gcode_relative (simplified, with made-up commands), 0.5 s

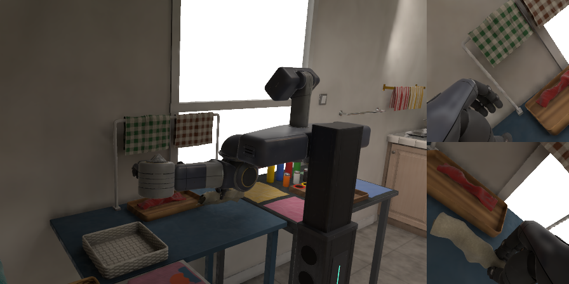R 521 -67 101, 13 1 -99, 99 5 13, 0, tips 15 33 124, 19 49 125, 4 47 124, -13 47 122, -28 49 109. L 514 318 243, 50 -9 -86, -85 15 -50, 42, tips 15 -18 124, 21 -75 125, 4 -76 125, -13 -76 121, -28 -77 110. Base. Camera -689 894 706, 78 -59 -22, -59 -80 4

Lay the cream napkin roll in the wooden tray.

T1 G91 G1 X32.5 Y48.9 Z7.7 A-0.1 B-1.8 C1.1 S0.0
T2 G91 G1 X0.1 Y0.3 Z-0.2
